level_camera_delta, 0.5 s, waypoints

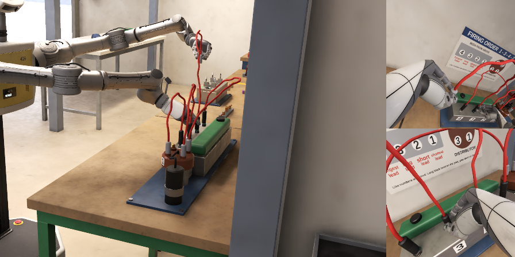R 45 540 1759, 66 63 41, 52 1 -86, 2, tips 16 37 133, 17 63 135, 7 48 67, -12 47 60. L 54 326 2087, -12 50 -86, -99 0 14, 4, tips 16 -38 134, 17 -66 135, 7 -49 67, -11 -47 60. Base. Camera 673, 2 31 95, 100 -6 0

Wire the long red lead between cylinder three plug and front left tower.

R500498499500500500504t500497500i500503500m500501499r500500500 L499500500500500500496t503482494i503517494m500500500r500500500 B500500500
